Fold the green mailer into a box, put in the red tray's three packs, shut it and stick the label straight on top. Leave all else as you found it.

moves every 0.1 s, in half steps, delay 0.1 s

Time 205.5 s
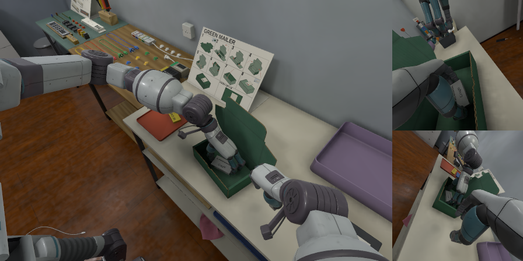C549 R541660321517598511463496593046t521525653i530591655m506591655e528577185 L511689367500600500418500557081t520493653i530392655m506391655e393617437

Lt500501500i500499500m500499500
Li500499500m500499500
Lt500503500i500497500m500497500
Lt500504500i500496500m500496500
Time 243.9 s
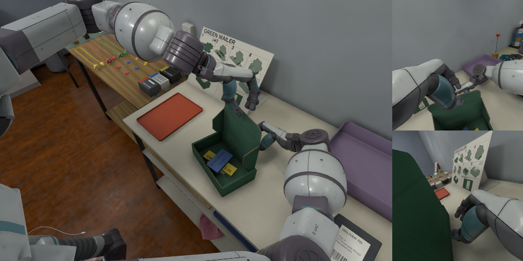C549 R539680383423564498498500600036t522529654i530586655m506586655e533618264 L528620372525594475414509449021t522463653i530421654m506421655e403570448

L507540504t500494500i500504500m500506500
L501536501t500494500i500507500m500506500
L500524500t500495500i500507500m500506500
R496498496 L500510500t500495500i500506500m500506500
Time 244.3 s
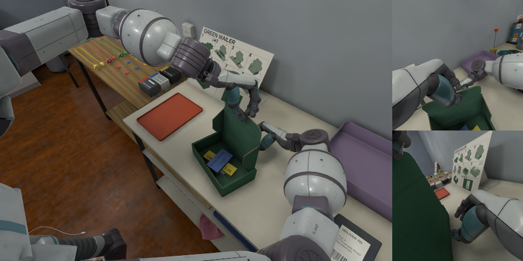C549 R539680383423564498498500600036t522529654i530586655m506586655e533618264 L529628373522594473413506452010t522456654i530425655m506427655e403574447

R490500491500504500500 Lt500495499i500507499m500506499
R484500488500506500500 Lt500495499i500507499m500506499
R482500487500506500500 Lt500499499i500501499m500501499
R488500489 L491502495507500487500t501486495i500508496m500504497e489508503
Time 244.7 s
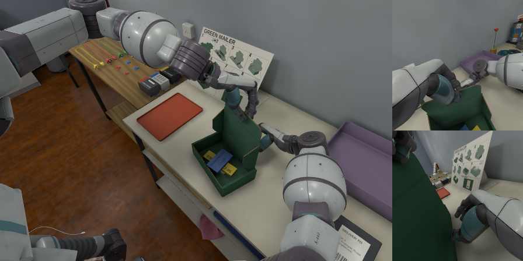C549 R536680381423564500501500600036t522529654i530586655m506586655e533618259 L529629373522594473413507452000t522453653i530432655m506433655e403575447

L480504490519500468500t503473489i499515493m500508495e471534505
L470506486525500455500t504466485i499521491m500511495e459562503
L470510486528500449500t504468486i499521491e456578498
L473514486528500449500i499522490e459588492
